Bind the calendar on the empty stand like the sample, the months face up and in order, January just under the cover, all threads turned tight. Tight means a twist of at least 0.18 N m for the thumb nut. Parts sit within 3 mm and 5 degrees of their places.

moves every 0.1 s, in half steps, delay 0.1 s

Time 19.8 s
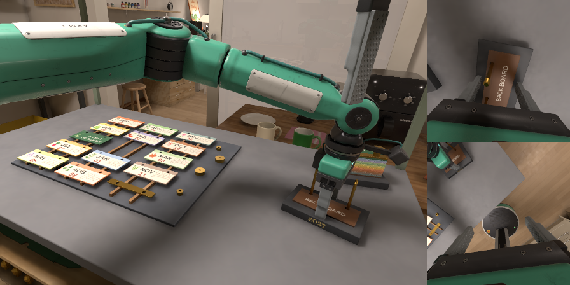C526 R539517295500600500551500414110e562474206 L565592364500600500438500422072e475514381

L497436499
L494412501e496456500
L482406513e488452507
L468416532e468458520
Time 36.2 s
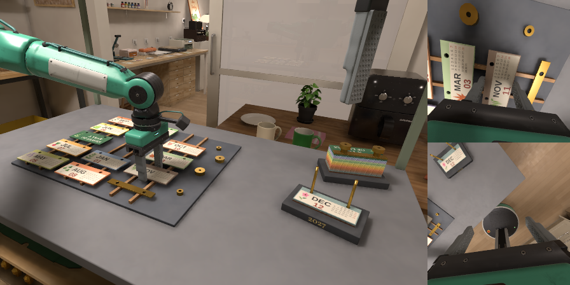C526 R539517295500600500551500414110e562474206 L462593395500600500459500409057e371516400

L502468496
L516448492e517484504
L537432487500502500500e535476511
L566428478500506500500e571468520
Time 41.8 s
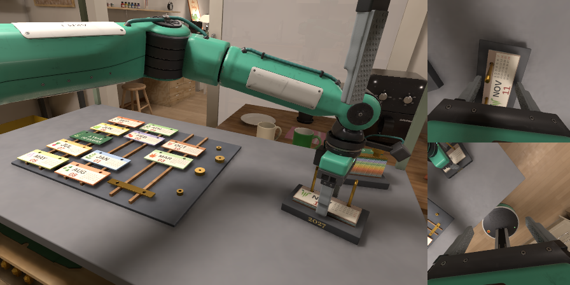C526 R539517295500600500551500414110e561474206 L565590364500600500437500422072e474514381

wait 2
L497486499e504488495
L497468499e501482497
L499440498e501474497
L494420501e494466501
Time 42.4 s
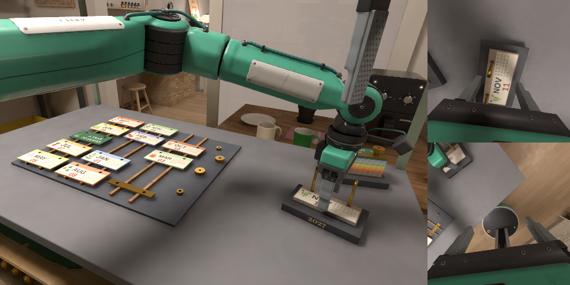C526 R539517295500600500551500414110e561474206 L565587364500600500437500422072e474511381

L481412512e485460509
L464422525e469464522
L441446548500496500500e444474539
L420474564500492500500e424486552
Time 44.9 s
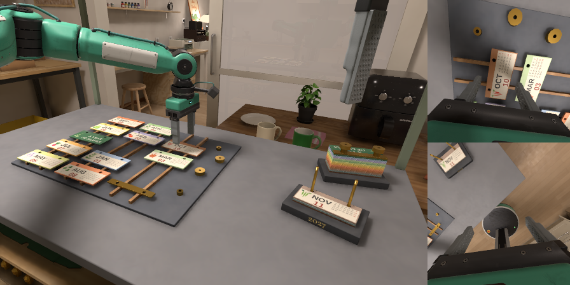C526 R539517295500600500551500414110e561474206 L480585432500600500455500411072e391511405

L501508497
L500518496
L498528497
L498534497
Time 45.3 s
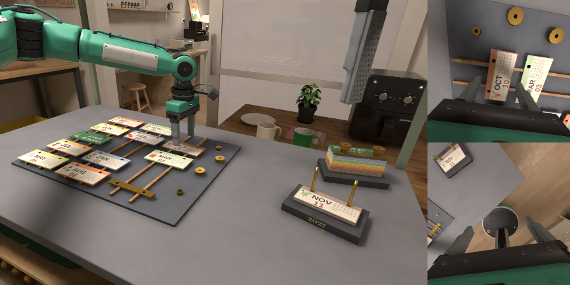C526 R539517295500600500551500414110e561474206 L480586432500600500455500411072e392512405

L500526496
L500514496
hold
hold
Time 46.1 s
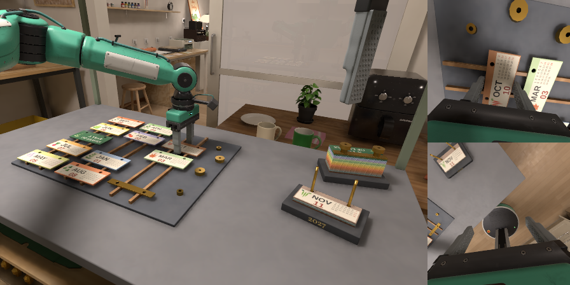C526 R539517295500600500551500414110e561474206 L480593432500600500455500411058e393514406

hold
hold
L500484496
L501468494
L514446484
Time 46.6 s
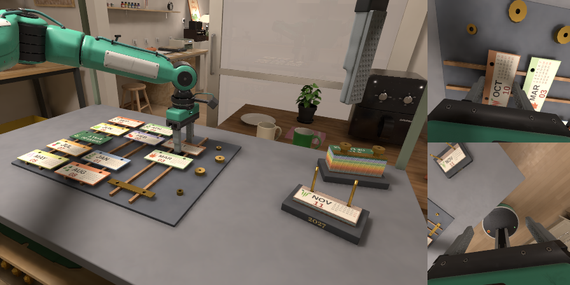C526 R539517295500600500551500414110e561474206 L480591432500600500455500411057e393513406

L532430471500502500500e524474501
L555426452500506500500
L575432435501506502500
L586442426501506502500
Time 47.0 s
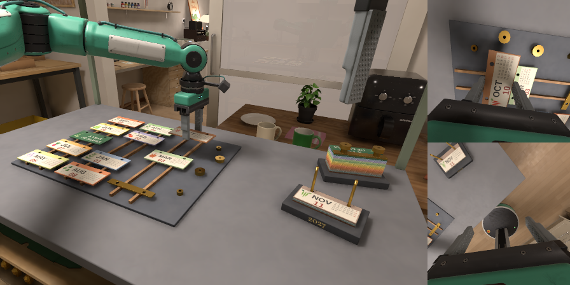C526 R539517295500600500551500414110e561474206 L489577424500600500453500412057e396509406

L589450424500506500500
L591460423499506498500e590474494
L593472419499506498500e599476488
L595482418502508499500e603486484
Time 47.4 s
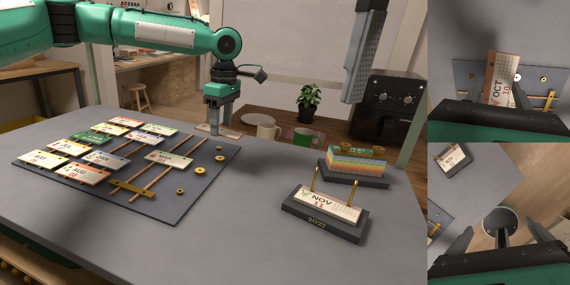C526 R539517295500600500551500414110e562474206 L507568410500600500449499414057e414503405

L597492417500508500500e606492477
L597496417500508500500e606490470
L597498417502506499500e603496465
L595496418501506497500e604502459
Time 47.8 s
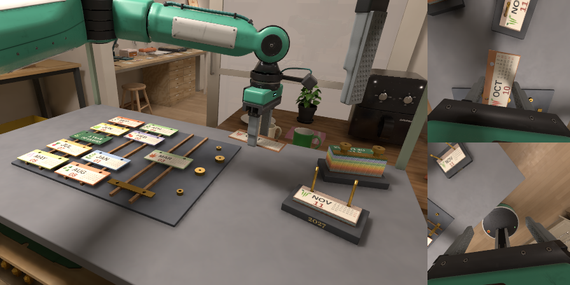C526 R539517295500600500551500414110e561474206 L531566390499600500444500417057e436500401

L595496418499508498500e606504451
L595498418500508500500e605504442
L591500423500506500500e596508438
L575504435501506497500e583512444
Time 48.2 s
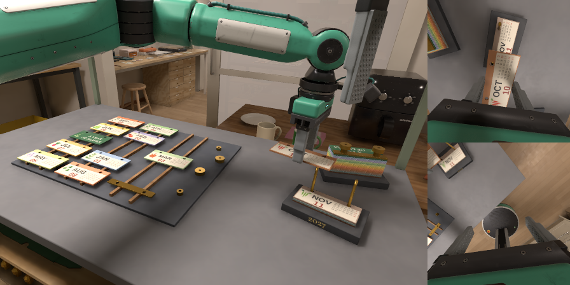C526 R539517295500600500551500414110e562474206 L550566375499600500440499420057e459500391

L554510450e561514455
L530516472
L512522488
L501514497
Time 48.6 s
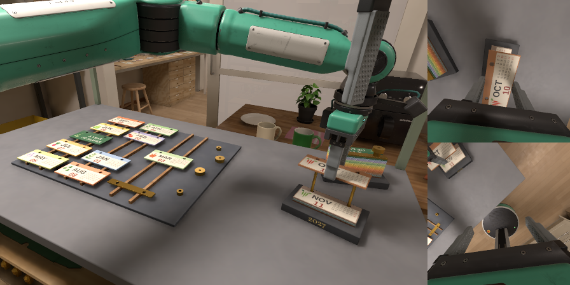C526 R539517295500600500551500414110e561474206 L564570364500600500438500422057e472502382

L497504499
hold
hold
L500500500
L501502502
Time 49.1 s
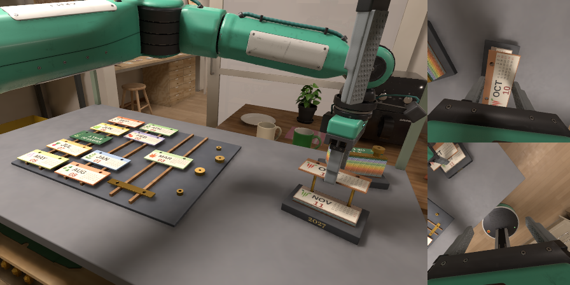C526 R539517295500600500551500414110e561474206 L564571364500600500438500422057e472504381

L501504502
L500506500500502500500
L499508498
L498508497500500500500
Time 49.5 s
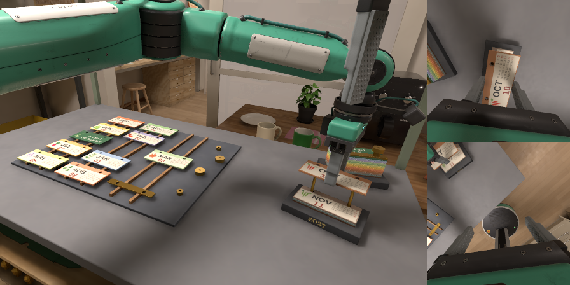C526 R539517295500600500551500414110e561474206 L565573364500600500437500422057e473505381

L496506498
L497506499
L497506499
L499506498
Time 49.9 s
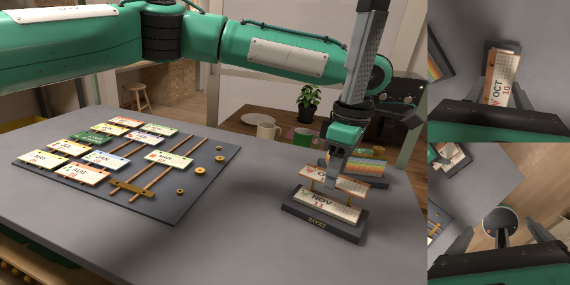C526 R539517295500600500551500414110e561474206 L565575364500600500437500422057e473506381

hold
hold
hold
hold
L497508499
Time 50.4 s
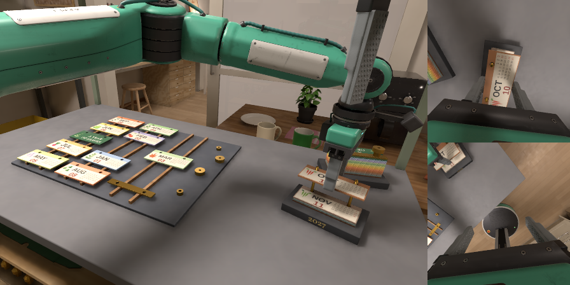C526 R539517295500600500551500414110e561474206 L565576364500600500437500422057e473506381

L497522499
L497536499
L499544498e512522493
L497544499
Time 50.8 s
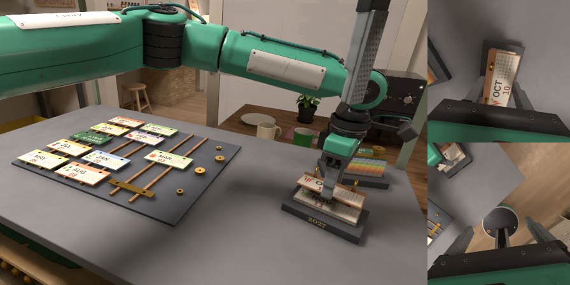C526 R539517295500600500551500414110e561474206 L565582364500600500437500422057e473509381

L497536499
L497522499
L499508498500500500515
hold
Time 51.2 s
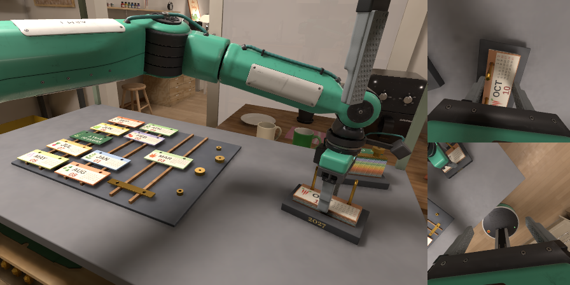C526 R539517295500600500551500414110e562474206 L565589364500600500437500422057e474513381

hold
L497498499
hold
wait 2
L499484498
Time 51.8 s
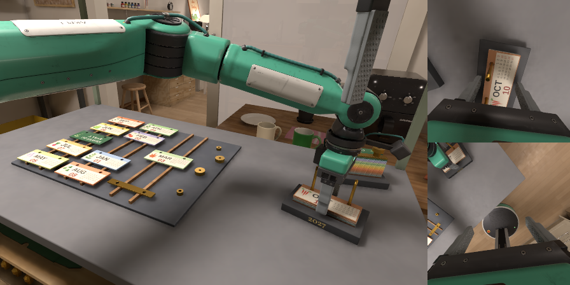C526 R539517295500600500551500414110e562474206 L564589364500600500437500422072e474513381

L497466499
L496436500
L492416503e496460500
L477414516e481456512
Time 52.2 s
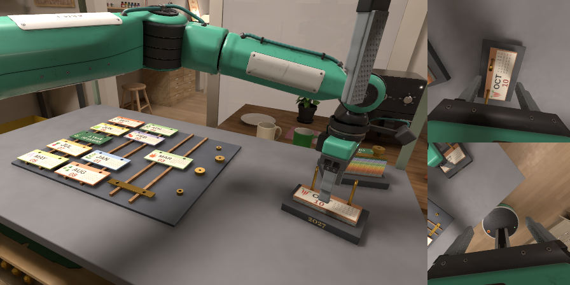C526 R539517295500600500551500414110e562474206 L564579364500600500437500422072e473510381

L454428533e457464529
L431454556500496500500e434478545
L411480574500494500500e419490555
L402494582500494500500e410498556
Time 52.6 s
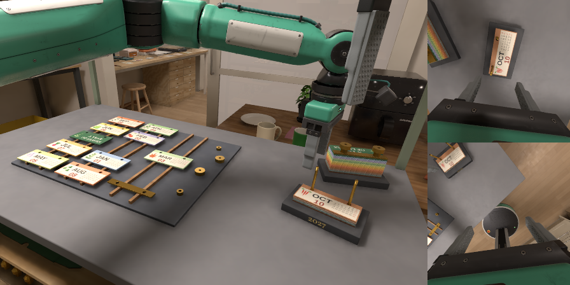C526 R539517295500600500551500414110e561474206 L553566374500600500439500421072e463501388

L401498580500496500500e408502550
L401498580500496500500e407506543
L401498580499496503500e409506535
L401498580499494503500e407506529
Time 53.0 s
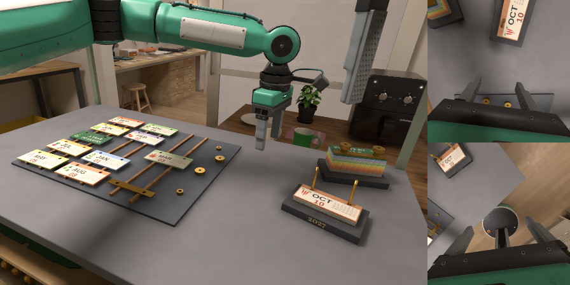C526 R539517295500600500551500414110e562474206 L531566392501600500442500419072e441500399

L403498579500494500500e407510525
L403498579500496500500e408512519
L401498580501496502500e411512512
L403498579501496502500e415514508
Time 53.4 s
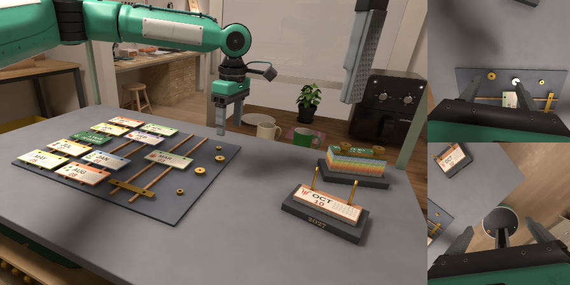C526 R539517295500600500551500414110e562474206 L509566410500600500445500417072e418502405

L404498580500496500500e418516504
L403498579500496500500e425512500
L403498579501494502500
L403496579501494502500
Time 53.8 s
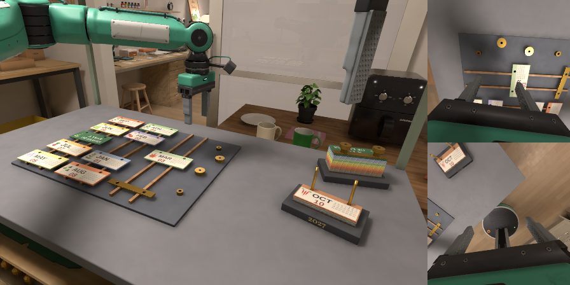C526 R539517295500600500551500414110e562474206 L487567428500600500447500415072e398505406

L403496579500496500500
L403498579500496500500
L403498579501494502500
L403502579503494501500e461508491
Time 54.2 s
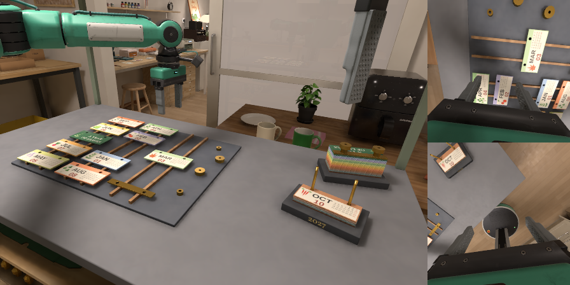C526 R539517295500600500551500414110e562474206 L466566446500600499451499413072e383510403

L406508579502494499500e470506493
L407518578500494500500e477510493
L406528577e485510495
L409540573501496502500e491510496
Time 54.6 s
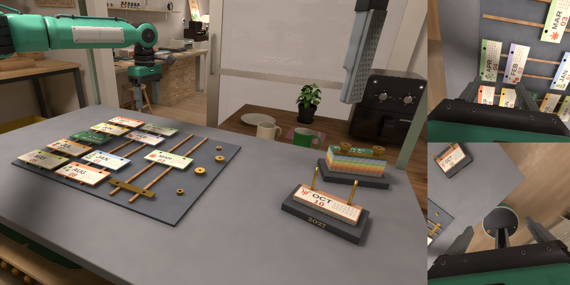C526 R539517295500600500551500414110e562474206 L444570464500600499455499411072e375512401

L412546571e503508501
L424548563502498499500
L438544552502496499500
L456532535
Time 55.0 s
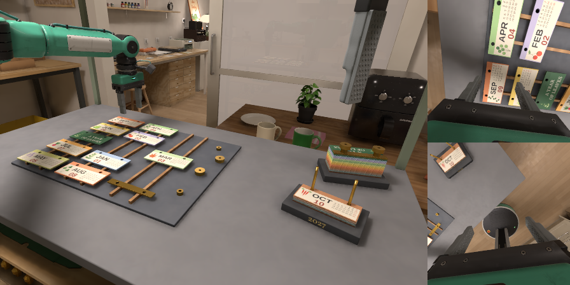C526 R539517295500600500551500414110e562474206 L426580479500600499457499410072e374514401

L475518520
L488506507
hold
hold
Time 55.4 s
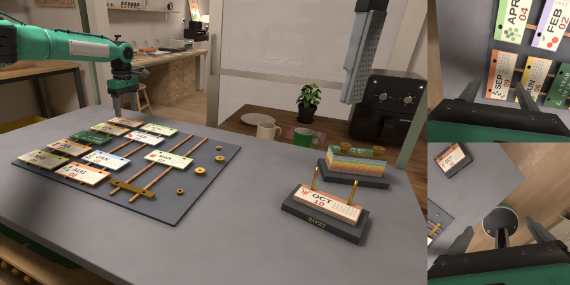C526 R539517295500600500551500414110e562474205 L421585483500600499457500410072e376515402

hold
hold
hold
L501496494
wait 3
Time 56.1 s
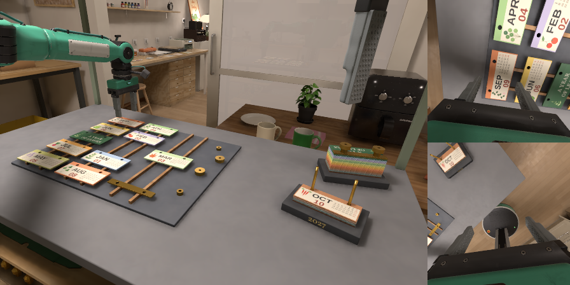C526 R539517295500600500551500414110e562474205 L421584483500600500457500410072e376515402

L497508495
L497518495
L495528496
L495534496
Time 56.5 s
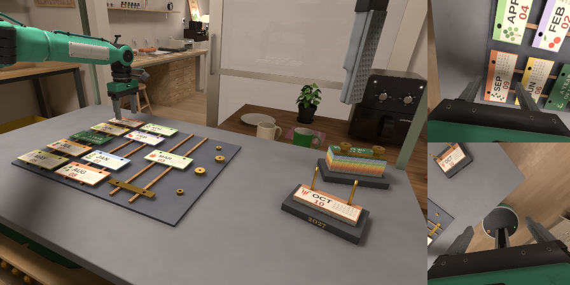C526 R539517295500600500551500414110e562474205 L421588483500600500457500410072e376516402

L497526495
L500514496
hold
hold
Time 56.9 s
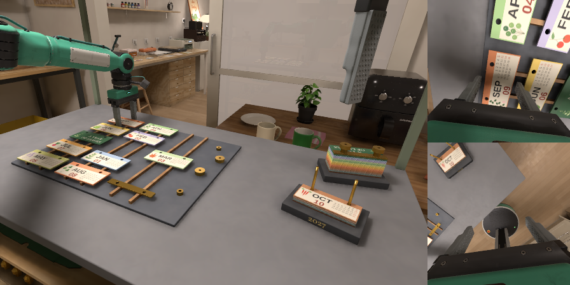C526 R539517295500600500551500414110e562474206 L420593482500600500457500410072e376517402

L499496498500500500474
hold
hold
L500496496
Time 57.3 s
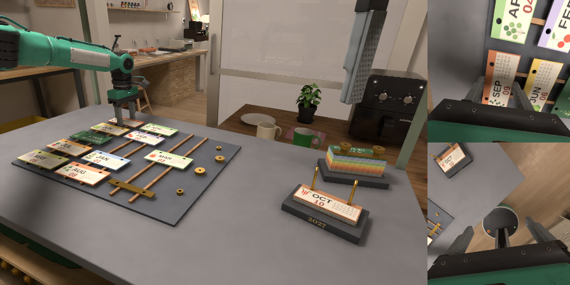C526 R539517295500600500551500414110e562474205 L420593482500600499458499409057e377517402

hold
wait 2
L501484497
L502468496
L512448485
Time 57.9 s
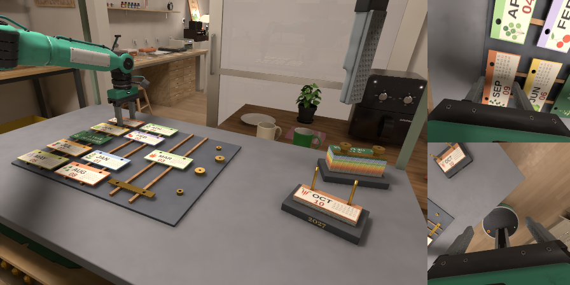C526 R539517295500600500551500414110e562474205 L420592482500600499457499410057e376517402

L525432473500502500500
L549428453
L571432435500504500500
L581440426e504486500
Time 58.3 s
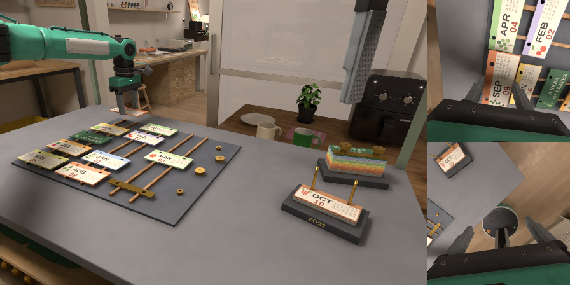C526 R539517295500600500551500414110e562474205 L425581479500600500457500410057e373515401

L585450424500504500500e514482503
L588460422500504500500
L592470420500504500500
L593480419498506501500
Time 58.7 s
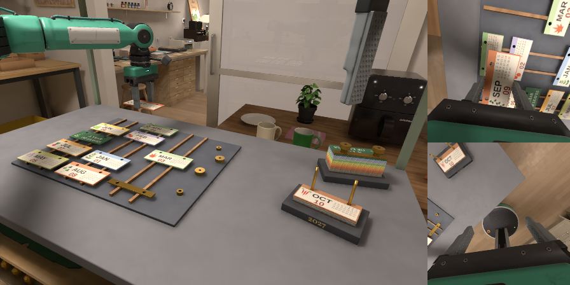C526 R539517295500600500551500414110e562474206 L446569461500600501454501411057e373512401

L593490419497506499500
L594496416499504498500
L594496416500504500500e560480513
L592496417500506500500e566476511
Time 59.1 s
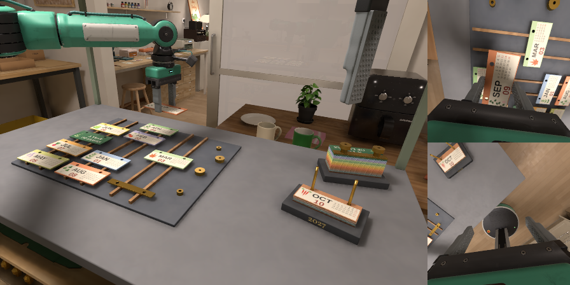C526 R539517295500600500551500414110e562474206 L467566444500600500451500413057e382510403

L593496419
L593498419499504498500
L593498419500506500500
L593496419e590482501
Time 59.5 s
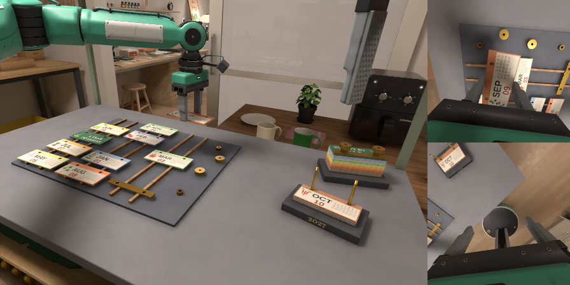C526 R539517295500600500551500414110e562474206 L488566426500600500448500415057e397506405

L592496417499504498500e589480496
L592496417499504498500e596486492
L592498417500504500500e600490487
L593498419500506500500e602492482
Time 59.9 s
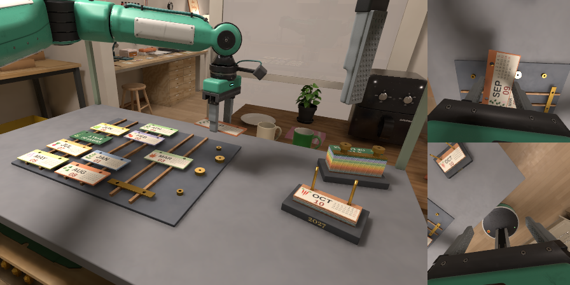C526 R539517295500600500551500414110e562474206 L509566409499600500445500416057e416502405

L593496419e600494476
L593498419501504497500e601496470
L593496419501506497500e600498464
L592496417e605500456
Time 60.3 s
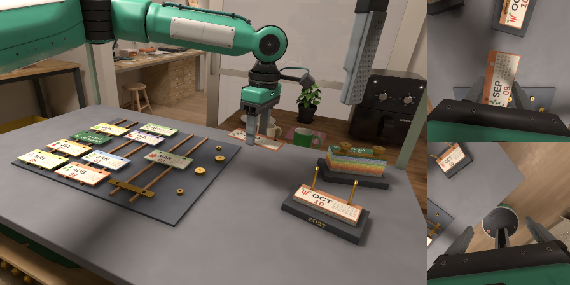C526 R539517295500600500551500414110e562474206 L530566392500600500442500418057e438500400

L592498417500504500500e605506449
L590498421500506500500e599504443
L584498427
L570502438501502497500
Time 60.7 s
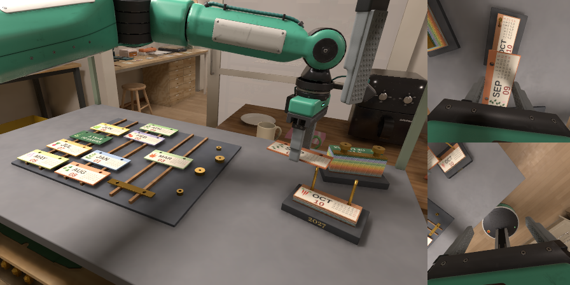C526 R539517295500600500551500414110e561474206 L551566374499600500439499421057e460500390

L552510454501502497500
L526518474500502500500
L508520490
L499514498
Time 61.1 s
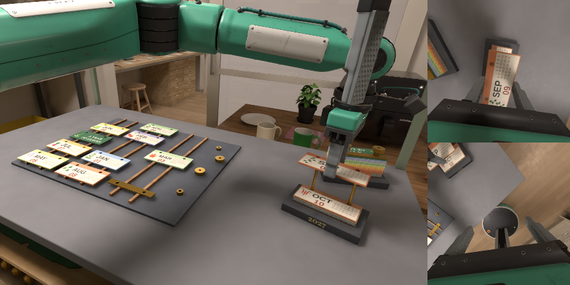C526 R539517295500600500551500414110e561474206 L563568364500600500438500422057e472503381

L497506499
hold
hold
hold
